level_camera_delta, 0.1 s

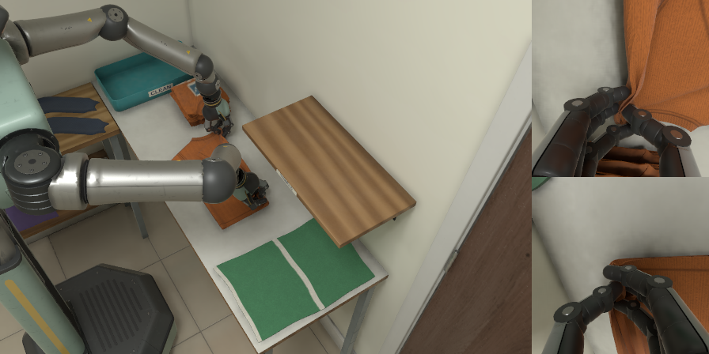R -13 1332 985, 40 88 25, -81 47 -36, 0, tips 0 -6 143, 23 -9 140, 0 11 149, -23 -4 144. L -148 1336 1280, 12 99 7, -89 14 -43, 1, tips 0 11 144, 23 1 145, 0 -9 149, -23 13 140. Base. Camera 2130, 1 78 62, 100 -1 0

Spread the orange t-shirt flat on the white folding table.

R503499501501501499500t500514491i500504502m500483492r500498497 L501501502500500500499t500484490i500504497m500516492r500494502 B500500500
